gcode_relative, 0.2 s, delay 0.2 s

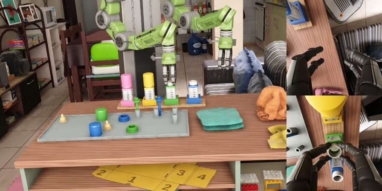R 416 -40 120, 0 0 -100, -85 53 0, 16, tips 19 -15 146, 18 17 146, -18 16 146, -18 -14 146. L 436 261 160, -7 -1 -100, -74 67 5, 57, tips 18 36 146, 18 -37 146, -18 -37 147, -18 37 147. Base. Camera 1964 -745 594, -90 32 -30, 36 93 -8

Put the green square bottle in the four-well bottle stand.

T1 G91 G1 X0.5 Y-0.1 Z-0.2 A0.0 B0.0 C0.0 S0.6
T2 G91 G1 X0.0 Y0.0 Z0.0 A0.0 B0.0 C0.0 S57.1
M100 (base) -0.3 -0.2 0.0
